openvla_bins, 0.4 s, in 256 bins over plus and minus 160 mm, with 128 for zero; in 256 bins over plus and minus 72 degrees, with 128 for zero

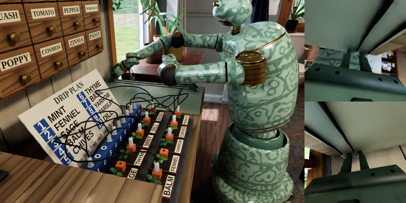R -259 -135 1346, -70 54 46, -25 42 -87, 21. L 241 -76 1218, 71 70 9, 31 -43 85, 25. Base. Camera 463, -1 -90 -44

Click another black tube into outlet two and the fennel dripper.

128 128 128 128 128 128 1 128 128 128 128 128 128 0 128 128 128
